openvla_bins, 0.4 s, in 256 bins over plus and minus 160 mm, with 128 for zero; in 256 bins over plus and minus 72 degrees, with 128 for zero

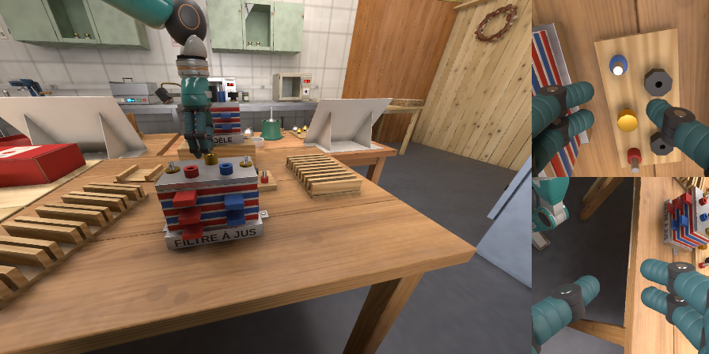R 285 -11 -38, -69 50 53, -28 -86 43, 30, tips 0 -24 145, 12 23 147, -12 23 146. L -143 -70 426, 1 90 44, 0 -44 90, 38, tips 0 28 145, 12 -27 147, -12 -27 147. Base. Head 28 27. Camera 254, 0 -89 -45

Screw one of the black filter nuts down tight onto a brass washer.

128 128 128 128 128 128 61 128 128 128 128 128 128 128 128 128 130 134 149 128 82 105 78 128 128 128 128 128 128 128 128 128 128 128 128 128 128
